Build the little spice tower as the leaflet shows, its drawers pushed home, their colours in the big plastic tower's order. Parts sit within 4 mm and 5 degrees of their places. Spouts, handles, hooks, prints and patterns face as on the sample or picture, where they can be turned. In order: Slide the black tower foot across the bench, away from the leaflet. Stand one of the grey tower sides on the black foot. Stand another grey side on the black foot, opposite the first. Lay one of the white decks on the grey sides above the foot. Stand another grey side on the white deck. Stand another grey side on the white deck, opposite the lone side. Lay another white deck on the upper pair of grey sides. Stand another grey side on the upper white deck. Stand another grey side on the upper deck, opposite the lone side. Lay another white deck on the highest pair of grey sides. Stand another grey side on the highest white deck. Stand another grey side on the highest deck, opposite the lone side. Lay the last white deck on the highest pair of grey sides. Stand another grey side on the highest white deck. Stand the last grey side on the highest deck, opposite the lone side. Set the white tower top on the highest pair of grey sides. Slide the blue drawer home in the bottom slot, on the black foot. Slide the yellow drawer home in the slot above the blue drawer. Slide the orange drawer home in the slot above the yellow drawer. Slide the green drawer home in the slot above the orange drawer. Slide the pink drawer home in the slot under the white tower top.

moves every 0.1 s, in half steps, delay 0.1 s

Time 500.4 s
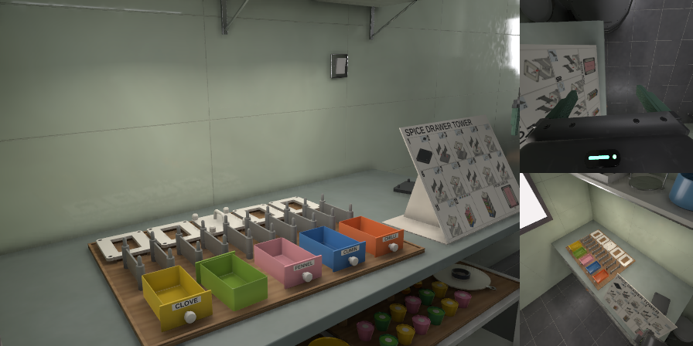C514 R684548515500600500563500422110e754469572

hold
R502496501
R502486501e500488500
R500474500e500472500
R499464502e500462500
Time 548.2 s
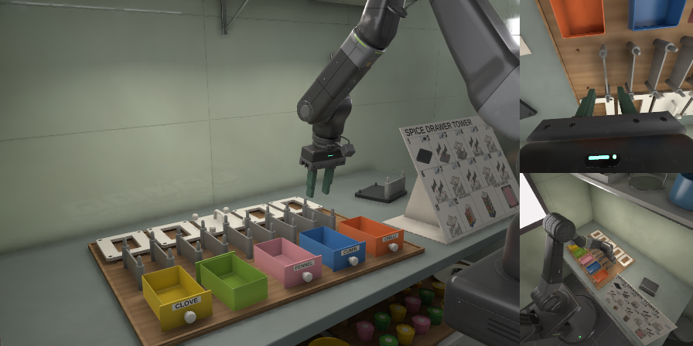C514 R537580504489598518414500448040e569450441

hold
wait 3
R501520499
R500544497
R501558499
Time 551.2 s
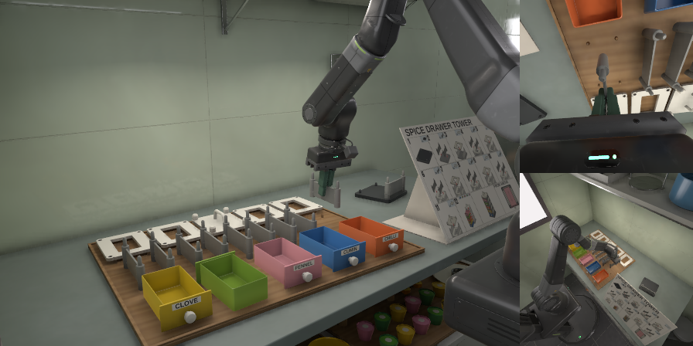C514 R544581514491598519410500457003e571453447

R554478577500534500500
R551484574501536499500
R550490573501536499500
R548492569500536500500
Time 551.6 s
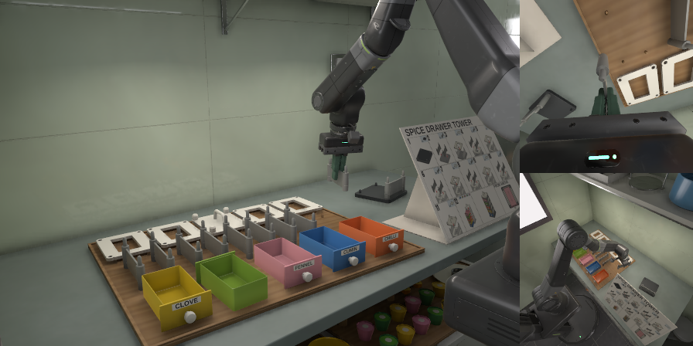C514 R556576532496598520402500482003e577456455

R549494567500534500500
R548496566503534500500
R547498568503536500500
R547500568500536500500
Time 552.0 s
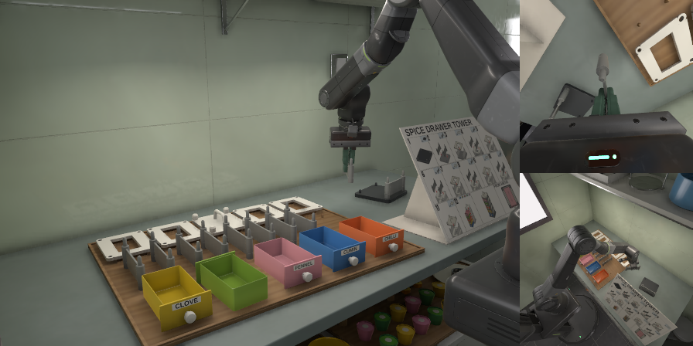C514 R567575548502598520400500509003e580461463

R548502566500534500500
R549504567501534499500
R549508570501536499500
R550514573501536501500
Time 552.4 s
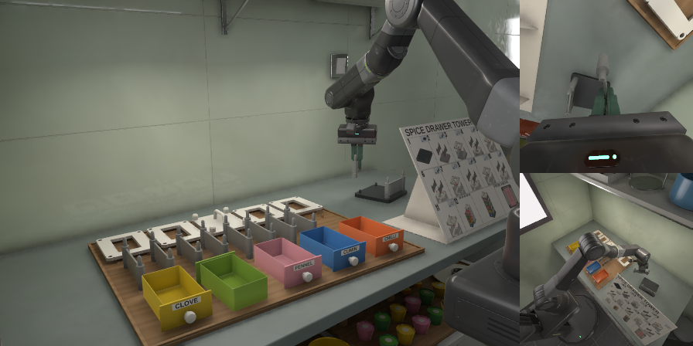C514 R577576563507598519407500536003e584471473

R551520574501534501500
R549530570501532499500
R542540561501528499500
R528542537501520499500
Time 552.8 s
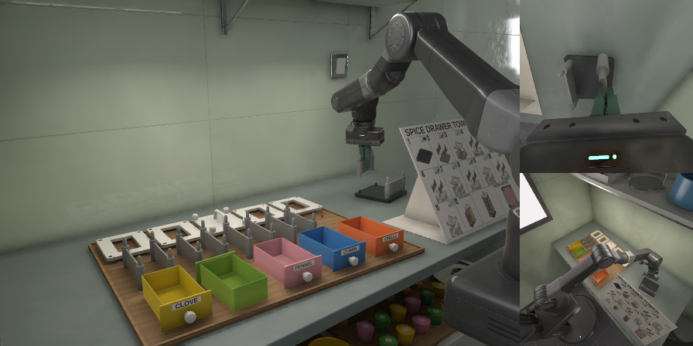C514 R588581580512598516420500560003e588488485

R513536515501512499500
R504518504503506500500
R500504500501502501500
hold
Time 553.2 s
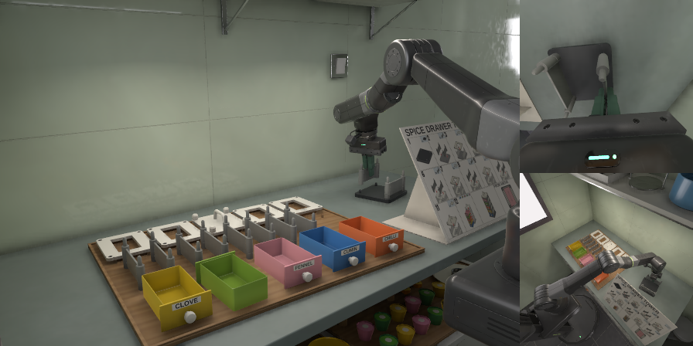C514 R593589586514598515427500568003e589498490

hold
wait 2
R498496496
hold
R498496496
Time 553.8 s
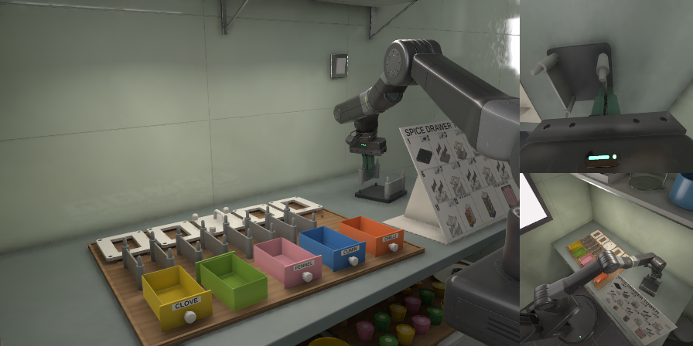C514 R592589586514598515427500568003e589499490

hold
hold
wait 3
R500510497
R501524499
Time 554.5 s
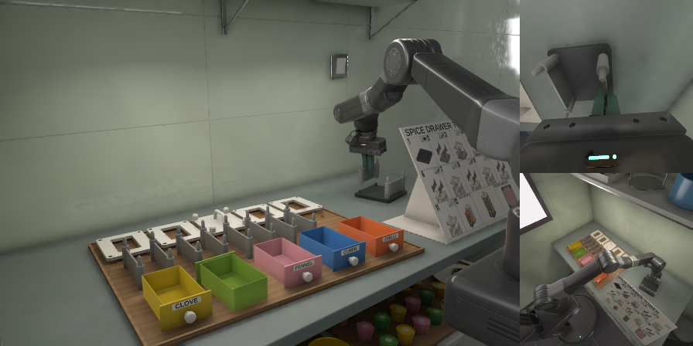C514 R592589586514598515427500568003e589498490

R501526499
R500518497
R500516497
R500518497
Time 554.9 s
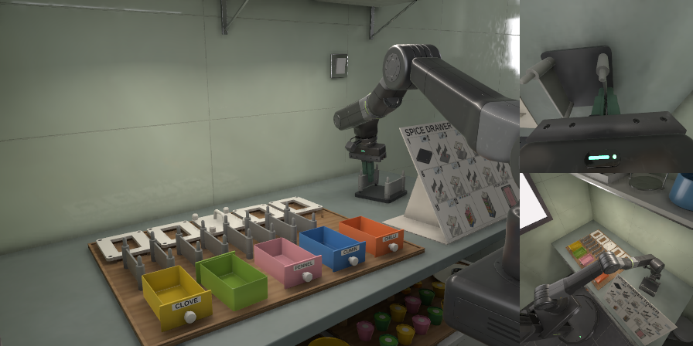C514 R592594586514598516427500568003e589501491

R500522497
R500524497
R500522497
R501514496
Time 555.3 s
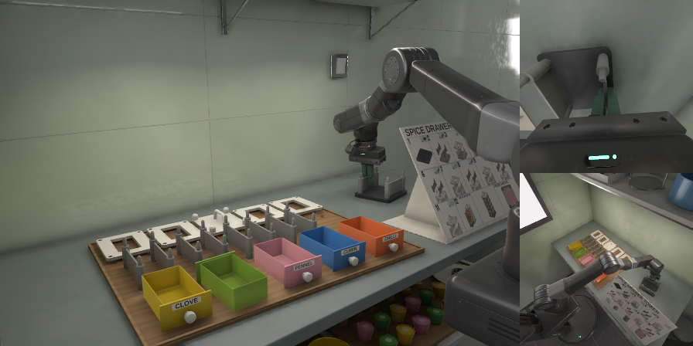C514 R592596586514598516427500568004e588503491

R501508496
R501504496
hold
hold
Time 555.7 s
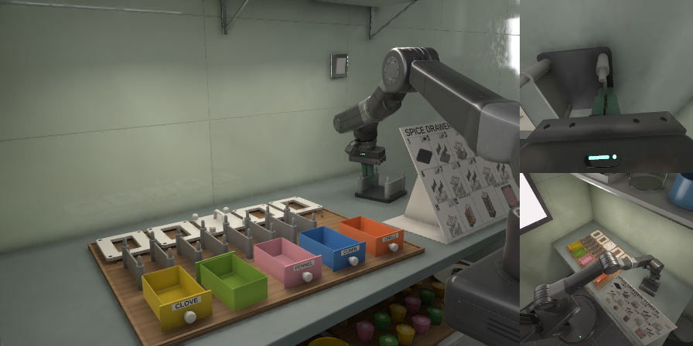C514 R592596586514598516427500568003e588503491

R501502496499500501537
hold
R501500496
hold
R500498497
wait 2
